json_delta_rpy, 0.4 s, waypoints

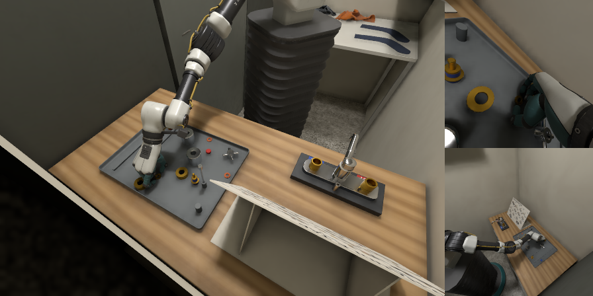R 372 -736 1, 0 0 -100, 72 -70 0, 19, tips 17 23 107, 17 71 108, 6 44 74, -10 40 66, -22 39 60. Base. Camera 808 -639 589, -61 20 -76, 36 93 -4

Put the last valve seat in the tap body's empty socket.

{"arm": {"position": {"x": 0.1, "y": -0.4, "z": 0.3}, "rotation": {"roll": -0.1, "pitch": 0.0, "yaw": 0.0}, "grip": 0.12, "thumb": {"thumb_x": 0.0, "thumb_y": 5.0, "thumb_z": 0.0}, "index": {"index_x": 0.0, "index_y": -5.0, "index_z": 0.0}, "middle": {"middle_x": 0.0, "middle_y": 0.0, "middle_z": 0.1}, "ring": {"ring_x": 0.0, "ring_y": -0.1, "ring_z": 0.0}, "little": {"little_x": 0.2, "little_y": 0.0, "little_z": 0.0}}, "base": {"forward": -0.1, "left": 0.1, "turn_left": 0.0}}
